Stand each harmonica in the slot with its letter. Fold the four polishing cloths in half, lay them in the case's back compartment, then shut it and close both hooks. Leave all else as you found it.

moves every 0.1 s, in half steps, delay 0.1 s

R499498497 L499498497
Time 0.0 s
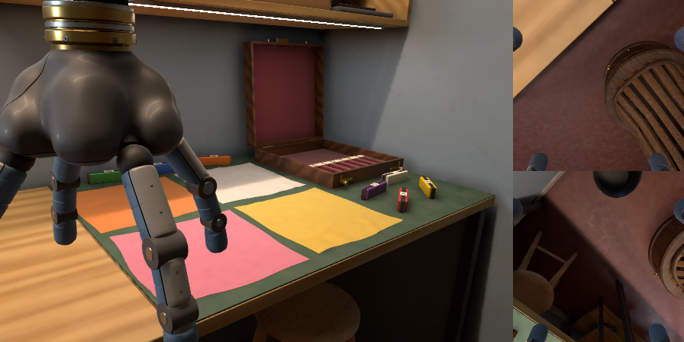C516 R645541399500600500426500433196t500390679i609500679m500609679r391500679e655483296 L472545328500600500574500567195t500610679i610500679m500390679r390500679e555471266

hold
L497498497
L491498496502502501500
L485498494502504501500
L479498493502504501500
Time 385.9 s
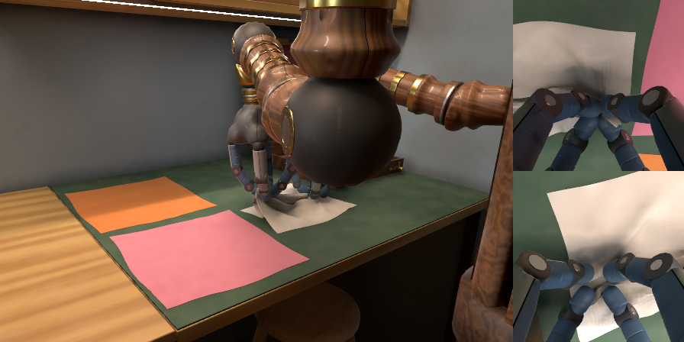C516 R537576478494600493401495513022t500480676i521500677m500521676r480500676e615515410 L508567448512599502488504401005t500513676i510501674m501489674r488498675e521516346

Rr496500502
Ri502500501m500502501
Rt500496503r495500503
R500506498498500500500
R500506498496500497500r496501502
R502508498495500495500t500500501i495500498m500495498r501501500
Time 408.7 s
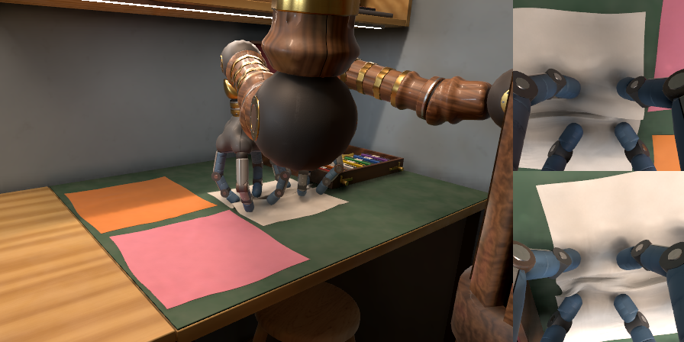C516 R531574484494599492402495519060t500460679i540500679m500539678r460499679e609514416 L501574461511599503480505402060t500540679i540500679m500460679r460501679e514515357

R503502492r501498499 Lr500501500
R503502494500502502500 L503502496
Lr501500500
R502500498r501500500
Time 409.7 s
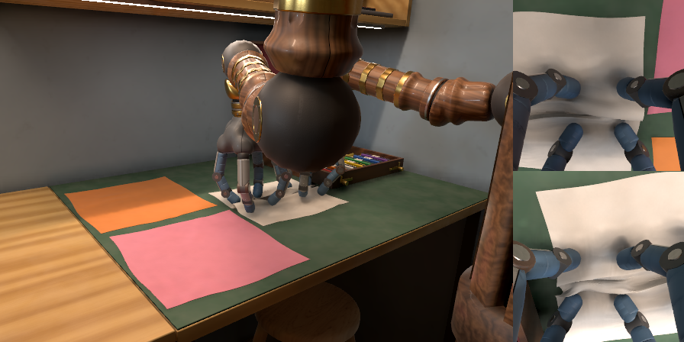C516 R532575483493599492402494520060t500460679i540500679m500539678r461498678e610514415 L502574460510599503481505402060t500540679i540500679m500460679r460500679e514515356

R501508496t500502500i498500501m500498501r502501501 L504508499t500498500i498500500m500502500r502499500
R500508498498500498500t500503499i497500499m500497499r503501499 L500510500t500497499i495500499m500504499r505499499
R502510502t500507498i491500497m500492497r508501498 L498510500496500497500t500494498i490500497m500509497r510499497
R501510504496500497500t500510497i487500495m500487495r513501496 L496512501t500491497i487500495m500513495r514499496
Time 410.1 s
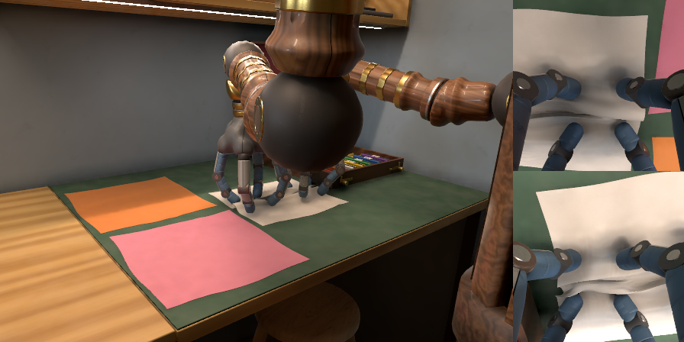C516 R532575483494600493402495520057t500462679i538500679m500538679r462499678e610514415 L501575460509599504481506402057t500539678i538500679m500462678r462501678e514515356

R499510504t500508497i489500496 L498510502496500497500
R500508502496500499500t500506498i493500497m500492497r510501497 L498508500
R501506504496498499500t500504499i496500499 L493506503500500498500t500495499i497500499m500503499r504499499
R501504506r504500499 L491506505500500498500i498500500m500502500
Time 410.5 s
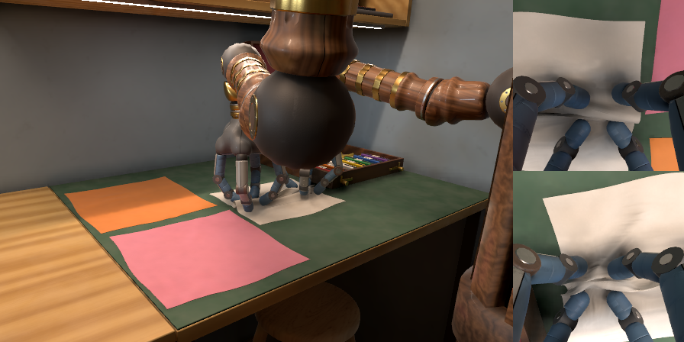C516 R532576484496600491402497520036t500471676i526500674m500526674r473500674e608514416 L501576460510600501482502402039t500533676i526500674m500474674r475501674e513515358

R501504508498500500500t500502500i498500500m500498500 L491506505i498500500m500502500r502500500
R499502508t500502500i498500500m500498500r502500500 L491504505500500500500t500497500i498500500m500502500r502500500
R499502506500500500500i498500500m500498500 L491504503i498500500m500502500r502500500
R499502506t500502500i498500500m500498500r502500500 L494504501500500500500t500498500i497500500m500502500r502500500
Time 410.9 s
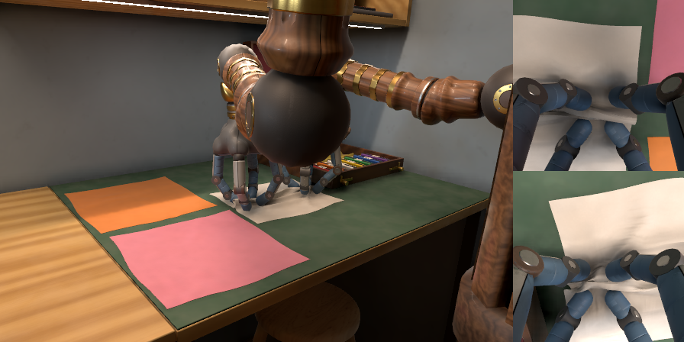C516 R533576485497599489402499520029t500475675i523500674m500523673r477500673e607514418 L499576461511599499482501402032t500528675i523500674m500476674r477500674e512515360

R501502506500500498500i498500500m500498500 L494504501t500498500m500502500
R501502504t500502500m500498500r502500500 L493504503500502500500m500503500r502500500
R499502504i498500499m500498500 L493502503t500498500i498500499
R501502506498498500500i498500499m500498500r501500500 L493502503500500500500
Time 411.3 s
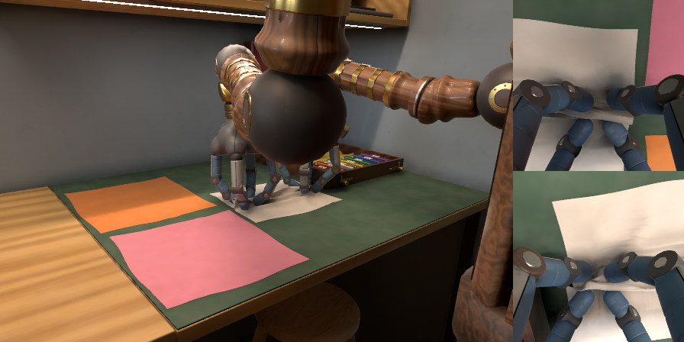C516 R533576487498599489402501520025t500477675i521500674m500521673r479500673e606513419 L498576461511599498482500402027t500525674i521500674m500479674r480500673e511515361

R501502506498498498500t500502500m500498500r501500500 L493502503i498500499m500502499r501500500
R501502504i498500500 L493502503500500500500t500499501i498500500
R501502504r501499500 L494502501
R501502506t500501500i498500500m500498500 L494502499t500499501m500501500
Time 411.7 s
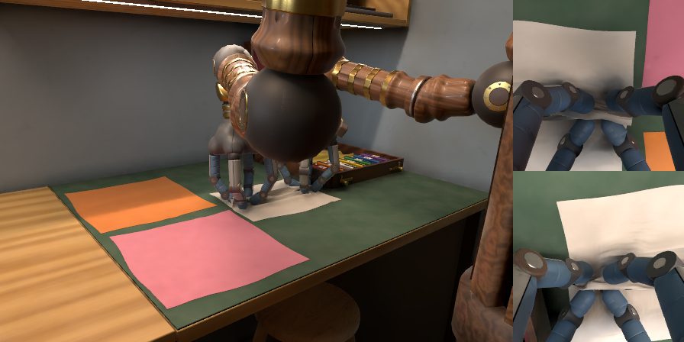C516 R533577488500599488402502519021t500478674i520500673m500519673r481501673e605513421 L497577461511599497482499402023t500523674i519500673m500481673r482500673e510515362

R501502506i498500500 L494504499i498500499m500502500r501500500
Rt500501500r501499500 Lt500499501r502500500
Rt500502500i497500499 Li498500500m500502500
Rr502499500 Li498500500m500502500r502500500
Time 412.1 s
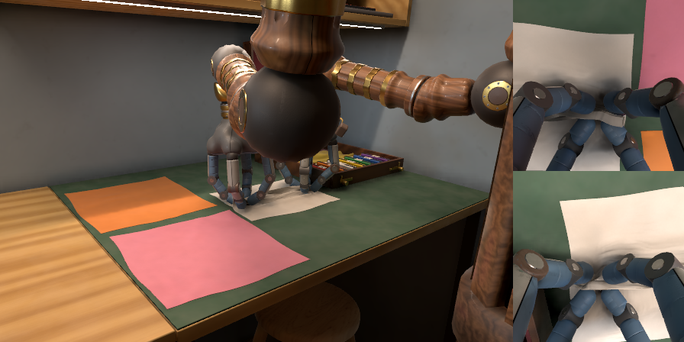C516 R533577488500599488402502519019t500479675i519500674m500517674r482501673e604513421 L496577461511599496482499402019t500521674i518500673m500482673r483500673e510514362

Rm500499499 L498504502t500499500i497500500m500502499
Rt500502500 Lm500503499r502500500
Rm500498500r502499500
Ri497500499
Rt500503499 Lt500498501r501500500
Li498500500
Rm500498499r502499499 Lt500498500r501500500
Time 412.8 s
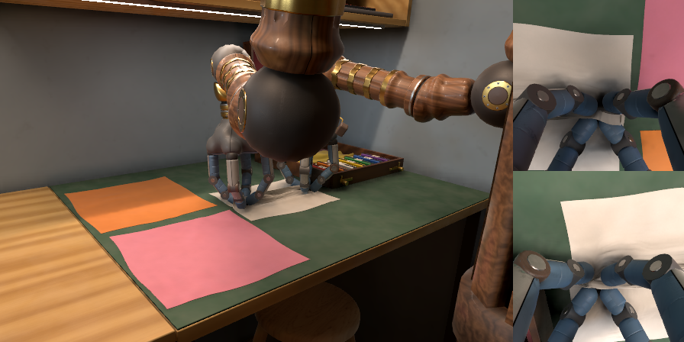C516 R533576488500599488402502519017t500480675i516500673m500516674r484501673e604513421 L496576461511599496482498402016t500520675i515500673m500485673r486500673e510514362

Rt500503499 Lt500498499i497500499m500502499r502500499
Ri498499500r501499500 Lm500503500
Lt500498500
Rt500503499 Lr501500500
Ri497500499r501499500
Rt500503499 Lt500498500i497500499m500502499r501500500
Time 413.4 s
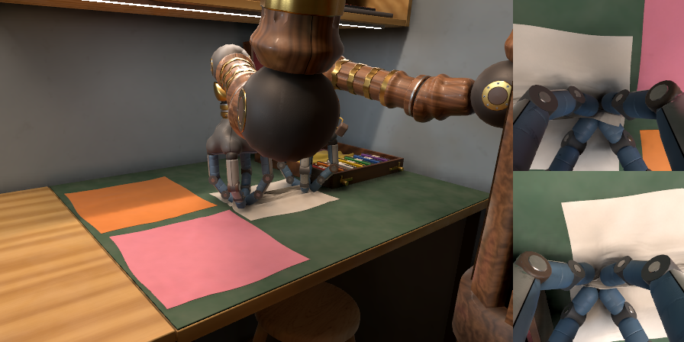C516 R533576488500599488402502519014t500481675i516500674m500515673r485501673e604513421 L496576461511599496482498402013t500519675i514500674m500486674r487500673e510514362

Rm500499500 Lm500503499
Rr501499500 Lr501500500
Lt500497499r502500500
Rt500503499
hold
Rm500498499 Li497499498m500503498
hold
Ri497499499r501499500 L500504502
R500502500 L500502502
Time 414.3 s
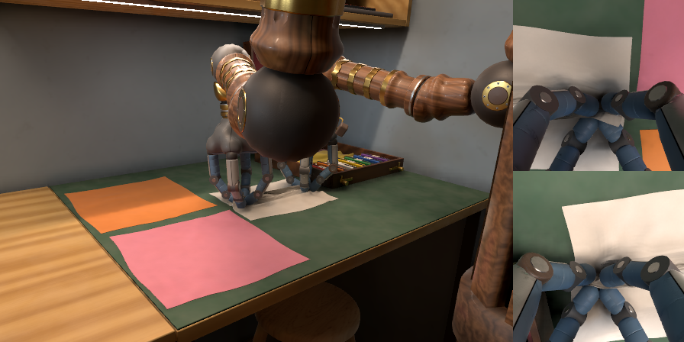C516 R533576488500599488402502519012t500482675i515501673m500514673r487500673e604513421 L496576461511599496482498402012t500518675i513501674m500486674r488500673e510514362

R500500500
Rt500502500 L500500500
hold
R502498500m500498500r501500500 L502498498
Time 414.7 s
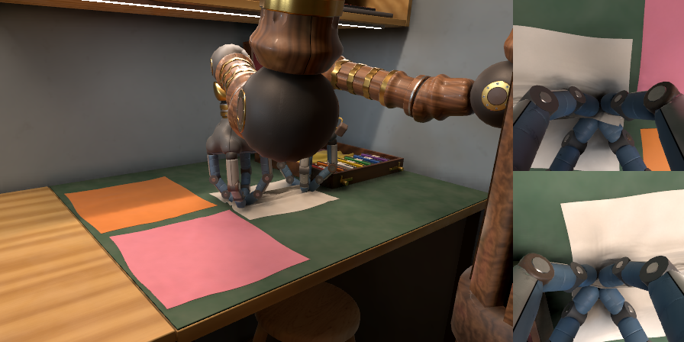C516 R533576489500599488402502519011t500484675i514500673m500514673r487500673e604513421 L496576462511599497482499402011t500517675i513501674m500486674r488499673e510515362

R502498500t500502499i497500499m500497500 L502496498i497499499
Rr502500500
R502498498t500502499m500497499 L500498498
Lt500498500m501504499r502501499
Rt500503499i496501498
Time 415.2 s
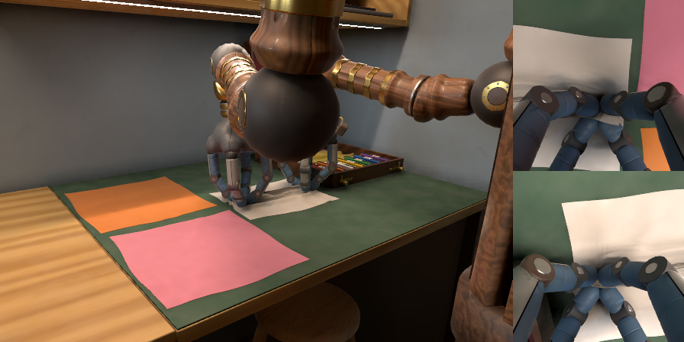C516 R533576489499599488402502519009t500485675i514499674m500513674r488501673e605513421 L496576462511599497482499402011t500517675i513500674m499486674r488499673e510515362

Rm500497498 Li496500498
Rr502499499 Lt500497499m500505498r503500499
Rm500496498 Li495499498
Lr504500499
Lt500497498i495499498r504501498
Lm501505497
Li495499497r504501498
hold
L500498498t500497499
R500496498 L500496498
R500494498 L500494498
R502490498 L500490498
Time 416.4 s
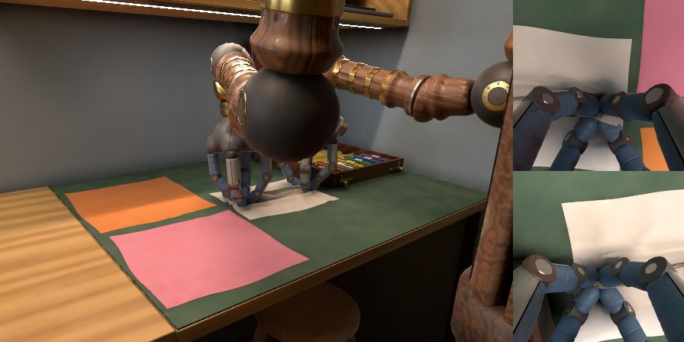C516 R533576489499599488402502519009t500485675i514499674m500513674r488501673e605513421 L496576462511599497482499402009t500516676i513501674m499487675r489499674e510515362

R502486500 L500486498i494499498
R500484500 L500484500
R500484498 L502484500t500496498m500506497
R502484498 L502484498
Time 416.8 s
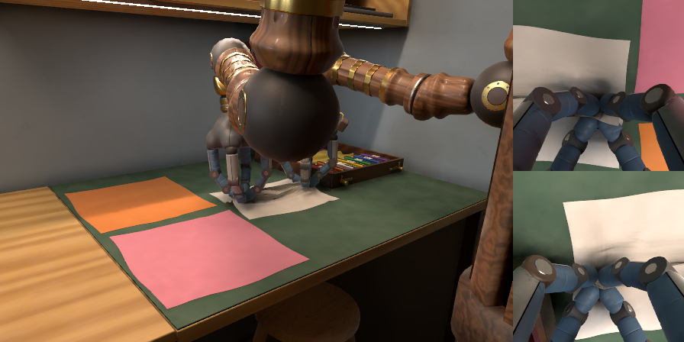C516 R533573489499599488402502519009t500485675i513499674m500513674r488501673e604513421 L496573462511599497482499402010t500516676i513501675m500486675r489499674e510515362

R502482498 L500482498r505501498
R500482498 L500482498
R500484498 L500484498
R502488498 L500488498m501507497
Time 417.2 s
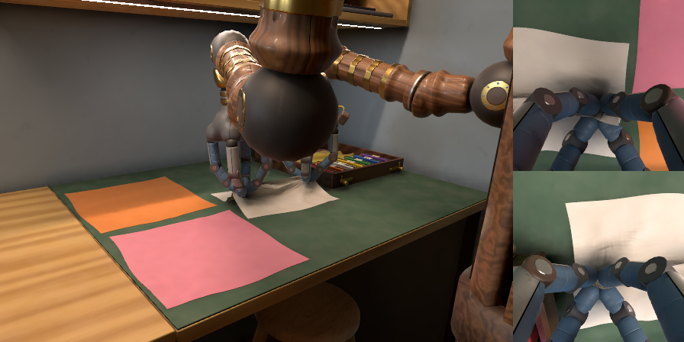C516 R533570489499599488402502519008t500485675i513499674m500513674r488501673e604513421 L496569462511599497482499402010t500515676i512501675m499486675r489499675e510514363

R502490500 L500490498
R500492500 L502492500
R500494498 Li494499496
L500498498
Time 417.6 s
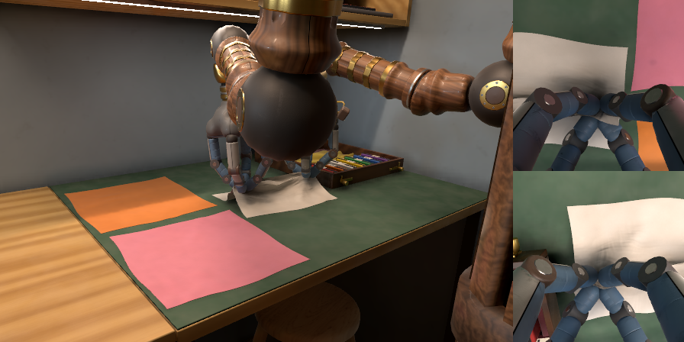C516 R533567489499599488402502519008t500485675i513499674m500513674r488501673e604513422 L496567462511599497482499402009t500516676i513501676m499487675r489499675e510514363

hold
L500498498
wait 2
R502498498502500500500
L500496498
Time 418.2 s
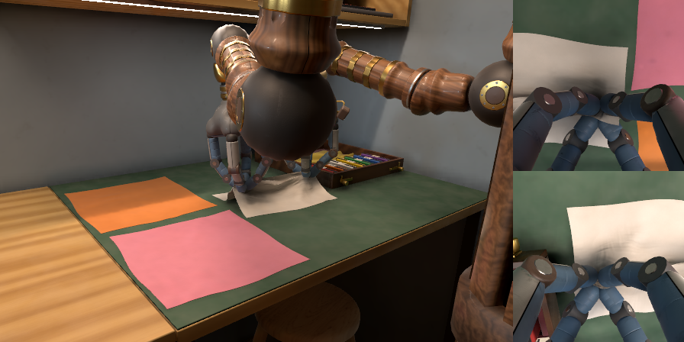C516 R533567489499599488402502519008t500485675i513499674m500513674r488501673e604513421 L496567462511599497482499402009t500516676i512502675m500487675r489499675e510514363

R502496498504500503500 L503494496502500502500
R502492498506500503500 L503494496506500503500
R503490496508500503500 L503492494508500503500
R503488494510500503500 L503488494509500505500
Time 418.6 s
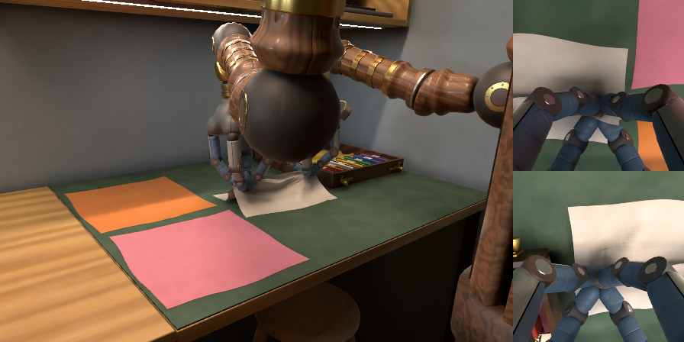C516 R533566489498600492402500519008t500485675i513499674m500513674r488501673e605513420 L496566462510600500482501402009t500516676i513502675m500487675r489499675e511515362

R503486492511498506500 L505484495511500506500
R503482492515498508500 L505484493513500506500
R503482492515500508500 L505482491515498508500
R505480493515500506500 L505480491515498508500
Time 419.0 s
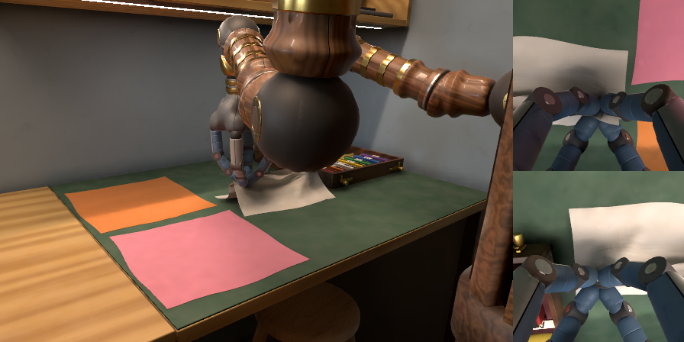C516 R534563488493600501402493518008t500485675i513499674m500513674r488501673e610514415 L496563461505599509482509402009t500516676i512502675m500487675r489499675e514515356

R505478491515498506500 L507480491515500508500
R505478491515498508500 L507478491515500508500
R508476489517498509500 L510476489515498508500
R508474487517498507500 L510474487515498506500
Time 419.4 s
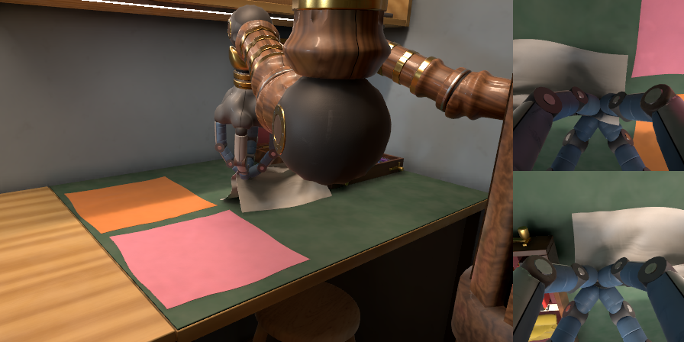C516 R534558487487598513402485516008t500485675i513499674m500513674r488501673e616515409 L498558459499598520481520404009t500516676i512502675m500487675r489499675e519516348

R508472487515500506500 L510472485515498506500
R508472489515500508500 L510472487517498509500
R508470489515498508500 L510472489517500509500
R508470489515498506500 L510470489515500508500
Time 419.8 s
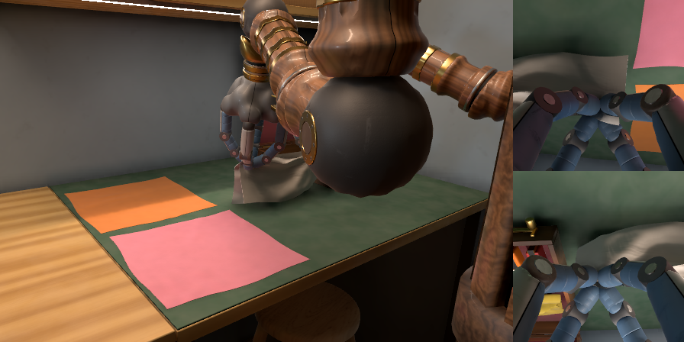C516 R536552485482595524403478513008t500485675i513499674m500513674r488501673e622516402 L500552457493595532481530407009t500516676i512502675m500487675r489499675e525515338

R507470491515500506500 L510468489513498508500
R507468491515500508500 L511468492513498506500
R507468493513498508500 L509468493513500506500
R507470493511498506500 L507470493513500508500
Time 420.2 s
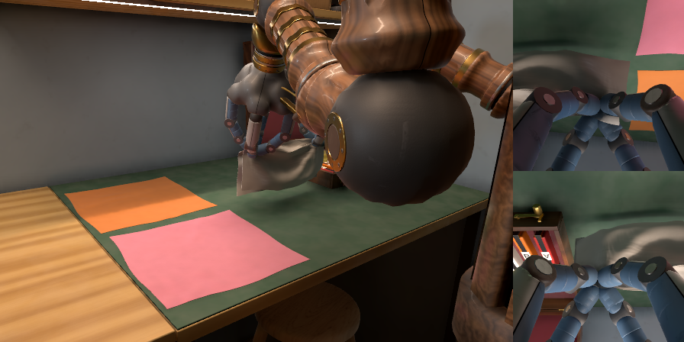C516 R537545483476591534405471509008t500485675i513499674m500513674r488501673e629516396 L502545456488590541480539410009t500516676i512502675m500487675r489499675e529514331

R507474495511500506500 L507474495513498508500
R505478495511500506500 L507478495509498505500
R505482497508500503500 L505482495508500503500
R502486498504500503500 L505486497506500503500
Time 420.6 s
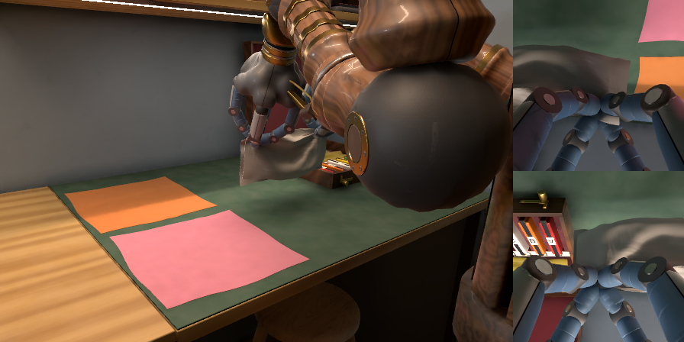C516 R538539483472587541406467506008t500485675i513499674m500513674r488501673e633515392 L503539455483586548479545413009t500516676i512502675m500487675r488499675e532513325

R502492498504500503500
L500496498502500500500
hold
hold
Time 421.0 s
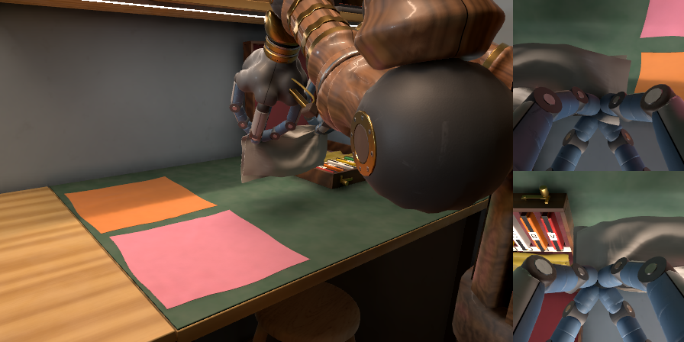C516 R539538483471586543406466506008t500485675i513499674m500513674r488501673e634515391 L503538455483585550478547414009t500516676i512502675m500487675r488499675e532512323

R500498498
hold
hold
hold
hold
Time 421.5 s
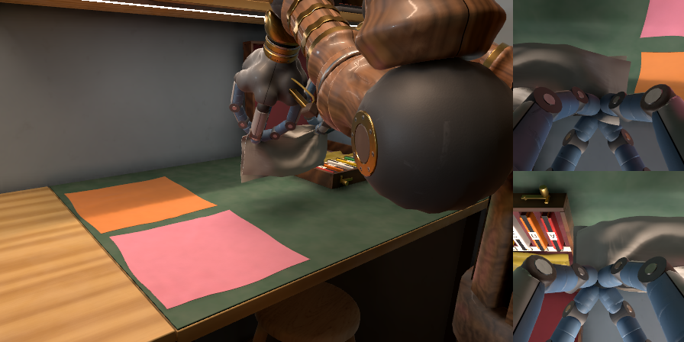C516 R538538483471585543406466506008t500485675i513499674m500513674r488501673e634515391 L503538455483585550478547414009t500516676i512502675m500487675r488499675e533512323

hold
R502498498 L502498500
R506498501 L506498503
R511498506 L511500506
R517500511 L517500509
R524500516 L524500516
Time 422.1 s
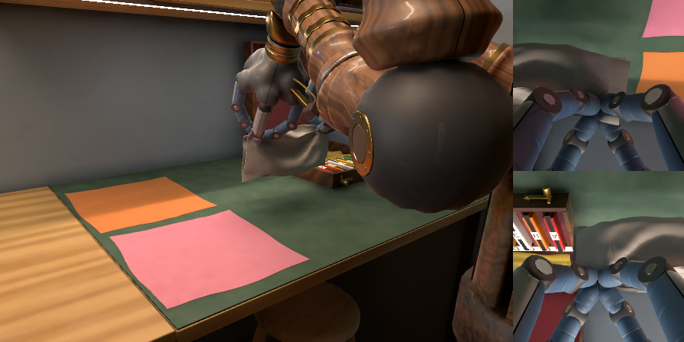C516 R540538483471585543406466506008t500485675i513499674m500513674r488501673e635515391 L504538456483585550478547414009t500516676i512502675m500487675r488499675e532513324

R531500523 L531498523
R538500528 L538498528
R542500531 L544500531
R545498533500500498500 L544500531
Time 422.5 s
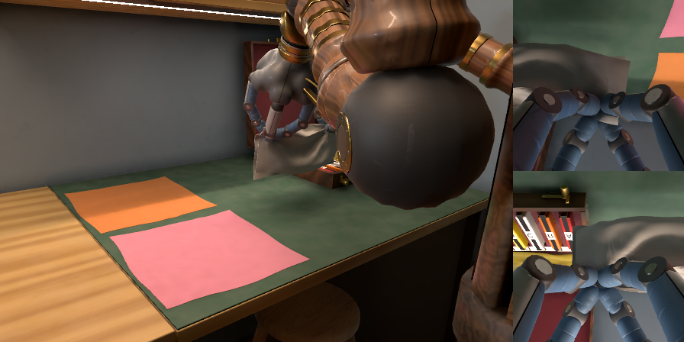C516 R546538489471585543406465506008t500485675i513499674m500513674r488501673e636515390 L511538461483585550478547414009t500516676i512502675m500487675r488499675e530514328

R545498533 L543498533
R545500533 L545500533
R547500534 L547500534
R547500534 L545498533500500498500
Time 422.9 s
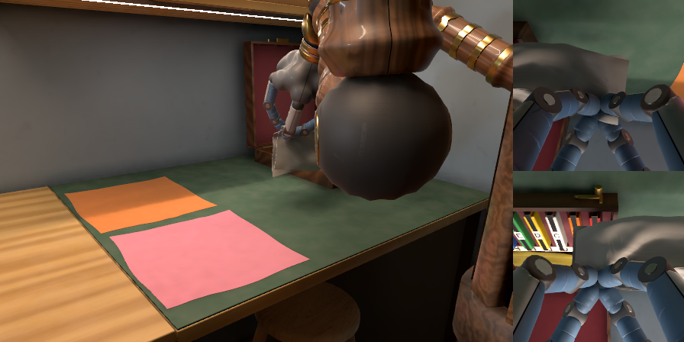C516 R556538497471586543406466505008t500485675i513499674m500513674r488501673e636514390 L521538469482585550478546414009t500516676i512502675m500487675r488499675e526515336

R545498533 L545498533
R543498533 L545500533
R545498533 L545500533
R545498533 L545500533
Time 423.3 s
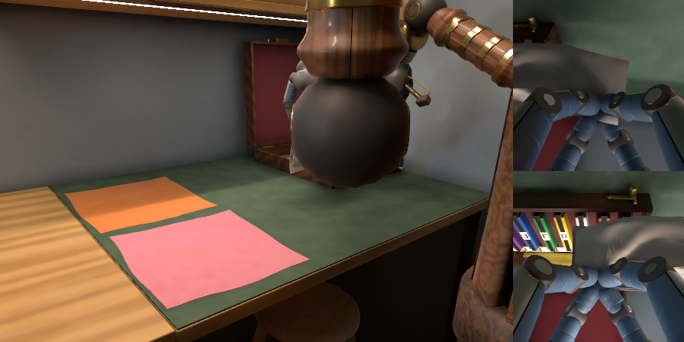C516 R566538505471586543406466505008t500485675i513499674m500513674r488501673e636515390 L531539477482585550479546414009t500516676i512502675m500487675r488499675e522516347

R545498533 L545498533498502498500
R545498533498502498500 L543498533
R545500533 L543498533
R543500533500500500500 L543500533
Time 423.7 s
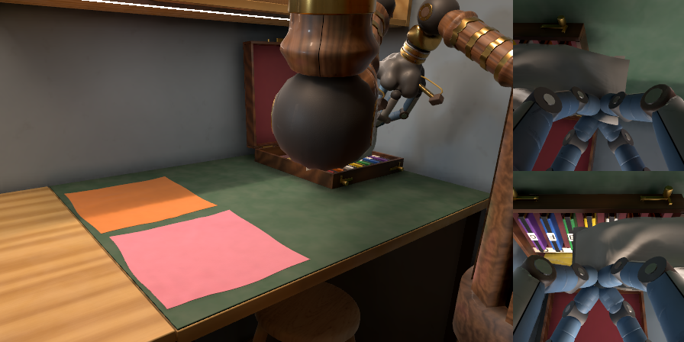C516 R577538513472586542406467506008t500485675i513499674m500513674r488501673e633515393 L541539485483585549479546414009t500516676i512502675m500487675r488499675e519515359

R543498533 L543498533
R542500533 L542498533
R537500534 L538500532
R531502535 L529504533
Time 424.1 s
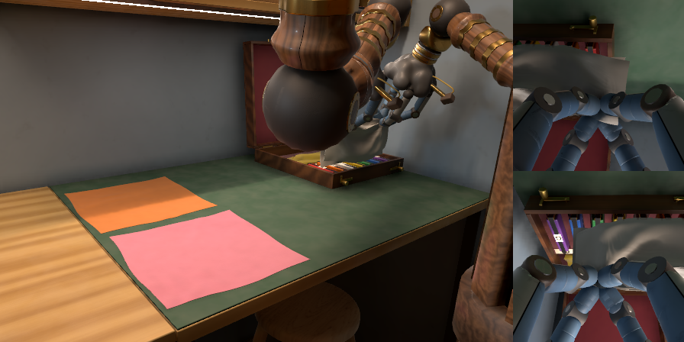C516 R587539521472586542406466506008t500485675i513499674m500513674r488501673e631516397 L551539493483585549479546414009t500516676i512502675m500487675r488499675e517513371

R523506534 L523508534
R513510534500500498500 L513512534
R505514535 L505514533
R497516532 L497516532e489488535
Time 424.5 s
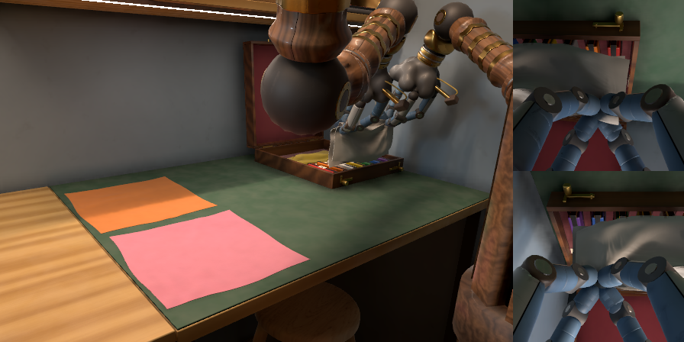C516 R592541529472586542406467506008t500485675i513499674m500513674r488501673e627516403 L557541502483585549479546414009t500516676i512502675m500487675r488499675e516510381

R491516529 L489518531498500498500e487488530
R486518528500502498500 L484518528
R484520526 L484520524
R482522524498500498500 L482520524
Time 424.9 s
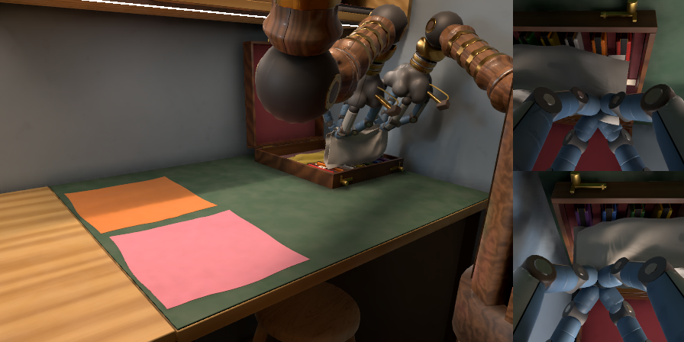C516 R591545537473587541406467506008t500485675i513499674m500513674r488501673e624516409 L555546509484586548479545413009t500516676i512502675m500487675r488499675e514508387

R483520520 L483520520498500498500
R488510512 L488512510
hold
hold
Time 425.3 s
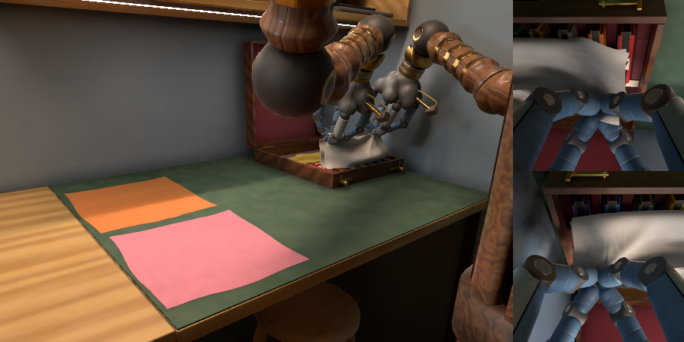C516 R587550542473588540405468507008t500485675i513499674m500513674r488501673e621515413 L552550514484587547480544413009t500516676i512502675m500487675r488499675e513507390

hold
hold
hold
R498498498 L498500500
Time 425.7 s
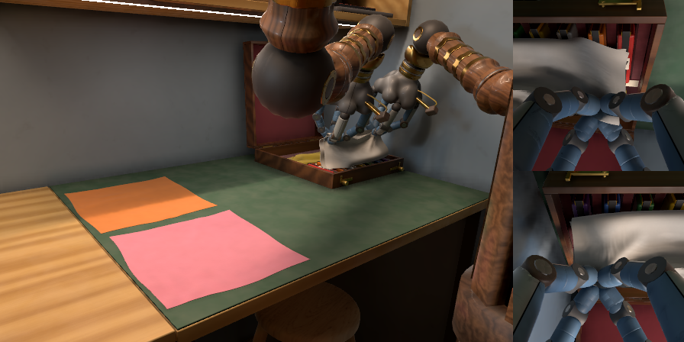C516 R587550541474587541405468507008t500485675i513499674m500513674r488501673e621515413 L552550514484587548480544413009t500516676i512502675m500487675r488499675e513507390

hold
R498498498 L498498498
hold
hold
R491508507 L489508508
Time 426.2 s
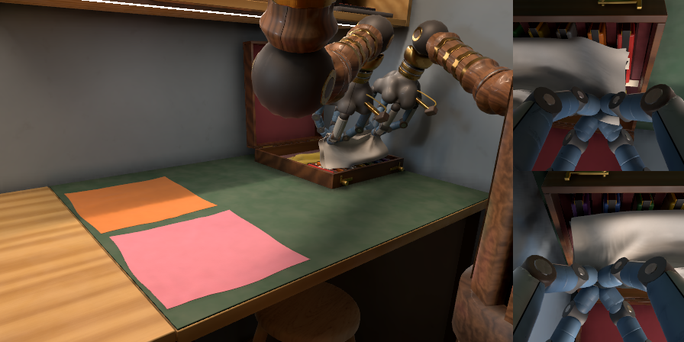C516 R587550542474587541405468507008t500485675i513499674m500513674r488501673e621515413 L551550514484587548480544413009t500516676i512502675m500487675r488499675e513507390

R481518519498500500500 L481518519
R478520525 L478520523498500498500
R478518523498500498500 L478518523
R478514523 L478514523
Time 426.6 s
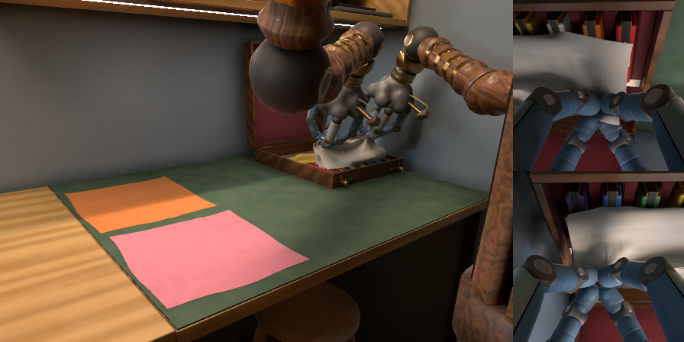C516 R584554546474588539405469507008t500485675i513499674m500513674r488501673e618515417 L548554519485587547480544412009t500516676i512502675m500487675r488499675e512506392

R480510523 L481512521498502498500
R480508523500500500500 L481510521
R478510523498500498500 L478510523
R478510523 L478510525
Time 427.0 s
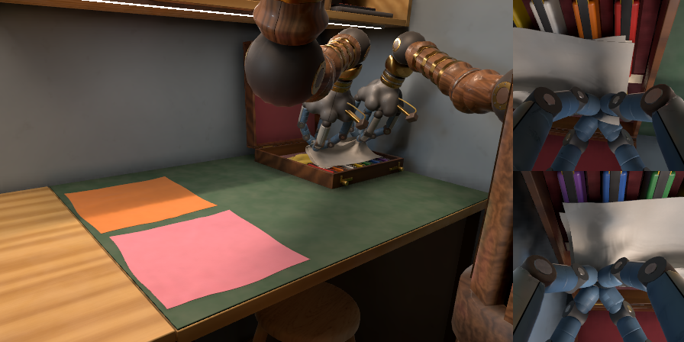C516 R579557552474589539405469507008t500485675i513499674m500513674r488501673e615514422 L543557524486588546480543412009t500516676i512502675m500487675r488499675e511504396

R478508523 L478510525498500498500
R478508525500500500500 L478508523
R480508523498500498500 L480508523
R480508523 L481510521500500500500
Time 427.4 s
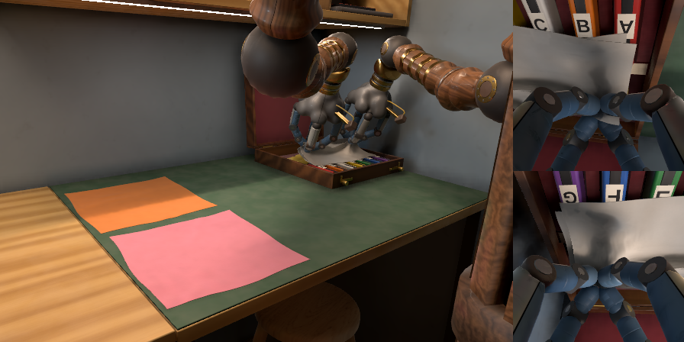C516 R574560558475589537405470507008t500485675i513499674m500513674r488501673e610512429 L539560530487588545480542412009t500516676i512502675m500487675r488499675e510501401

R481508521 L481508521
R481506521500500500500 L478506523498500498500
R481508521 L481508521
R481506521 L481508521
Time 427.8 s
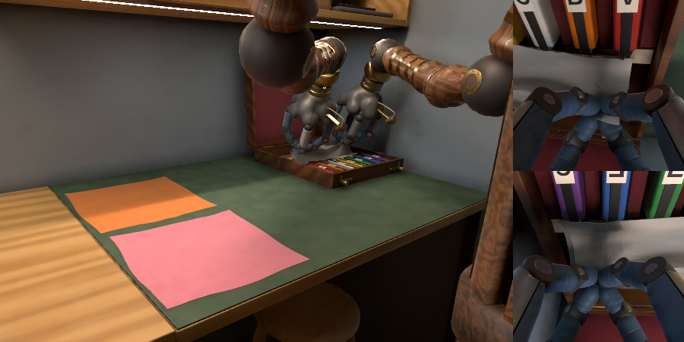C516 R570562564476590537405471508008t500485675i513499674m500513674r488501673e607510434 L534563536488589544481541411009t500516676i512502675m500487675r488499675e509498405

R483508520498500498500 L481508519
R483506522 L481506519
R481506521 L481506521498500500500
R481506519 L481508521
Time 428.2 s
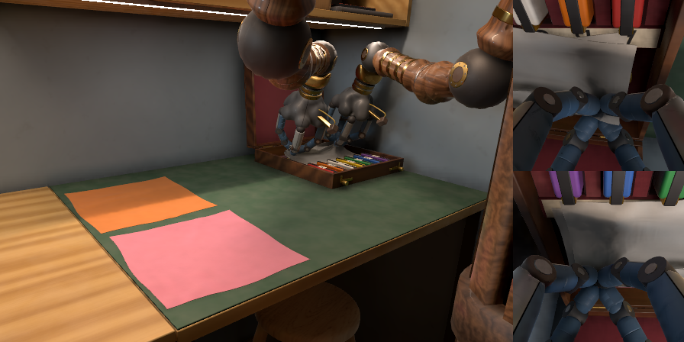C516 R566564569477590536404472508008t500485675i513499674m500513674r488501673e603507440 L530565541488589544480541411009t500516676i512502675m500487675r488499675e508495410

R483508520e475484529 L481508519500500498500
R483506522500500498500e475482531 L483508518500500498500
R481506519 L481506519
R481506519 L481506519
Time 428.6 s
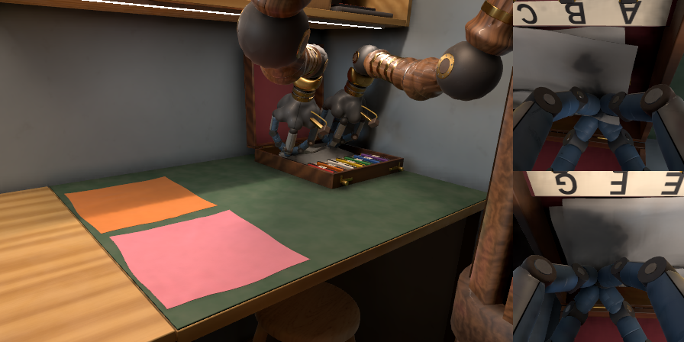C516 R562567574477591535404473508008t500485675i513499674m500513674r488501673e599504446 L526567546488590543481540410009t500516676i512502675m500487675r488499675e507491415

R483508518498502500500 L483506518
R485504518 L485504518500500498500
R486504514 L486506514
R489502508 L489502508
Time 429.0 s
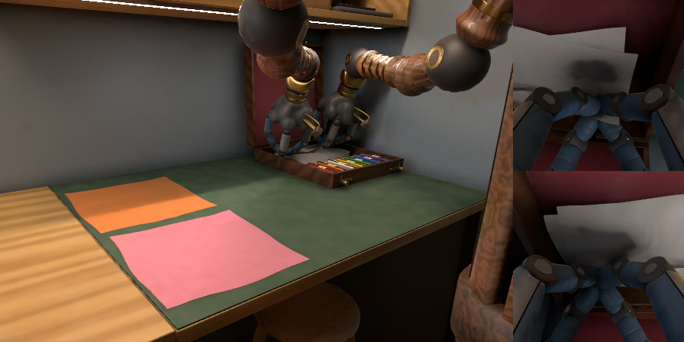C516 R558569579478591535404473509008t500485675i513499674m500513674r488501673e596501451 L523569551489590542481540410009t500516676i512502675m500487675r488499675e507487420

R493500505 L491500503498500500500
R496498501 L496500501
R498498500
L498498498
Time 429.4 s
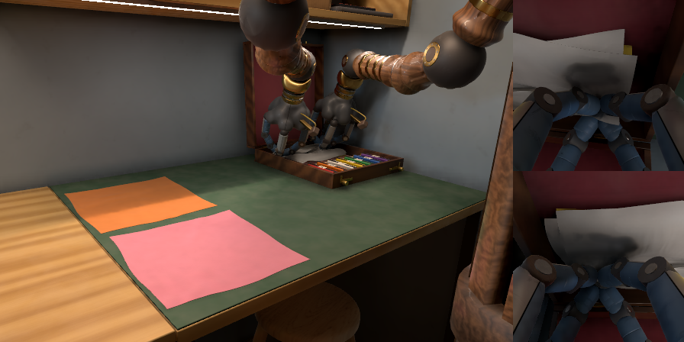C516 R557570580478591535404473509008t500485675i513499674m500513674r488501673e595500453 L521570553489590541481539410009t500516676i512502675m500487675r488499675e508485423

L498496498
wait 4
R500496498
L501496496
hold
hold
L499498496
hold
hold
hold
